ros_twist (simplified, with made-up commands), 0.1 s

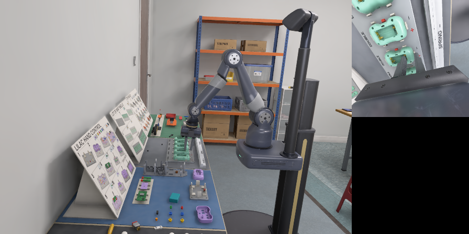R 460 32 36, 9 0 -100, -100 1 -9, 23. Base. Camera 542 1524 582, 0 -97 -24, -100 -1 4

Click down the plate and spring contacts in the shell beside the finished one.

twist: {linear: {x: -0.005, y: 0.004, z: -0.024}, angular: {x: 0.00, y: 0.00, z: 0.00}}
gripper: {position: 0.023}
cmd_vel: {linear: {x: 0.000, y: 0.000}, angular: {z: 0.00}}
